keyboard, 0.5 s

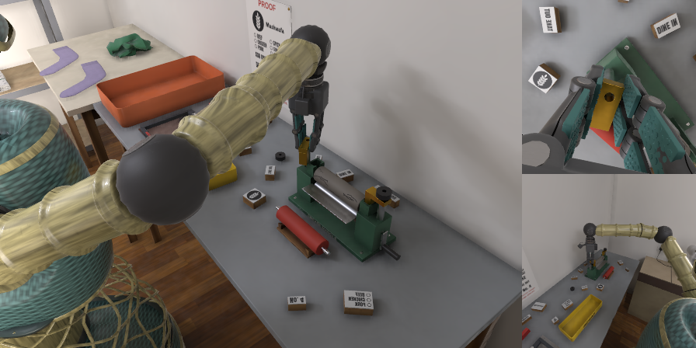R 79 544 834, -1 100 1, 92 1 -40, 22. Camera 722, -4 61 79, 100 6 0

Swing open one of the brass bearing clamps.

> f8 e29 x9
